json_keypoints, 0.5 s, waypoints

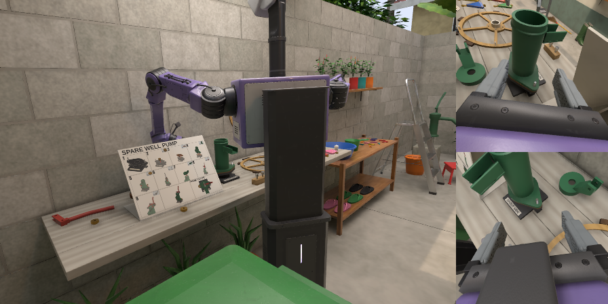R 484 -2 989, -1 77 -64, 100 0 0, 94. L 443 303 993, -2 -94 -35, -100 3 0, 73. Base. Camera -929 364 1282, 96 -16 -23, -17 -98 -5
{"right": {"points": [484.3, -93.9, 1065.8, 426.7, -2.1, 989.1, 540.7, -1.6, 988.6]}, "left": {"points": [446.3, 414.9, 1035.4, 396.8, 303.9, 993.1, 490.0, 301.3, 993.5]}, "base": [0.0, 0.0, 0.000]}

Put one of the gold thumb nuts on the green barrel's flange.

{"right": {"points": [484.1, -94.1, 1065.9, 426.6, -2.2, 989.1, 540.6, -1.8, 988.8]}, "left": {"points": [339.6, 583.5, 1109.0, 356.5, 473.7, 1051.7, 418.6, 505.7, 1051.4]}}
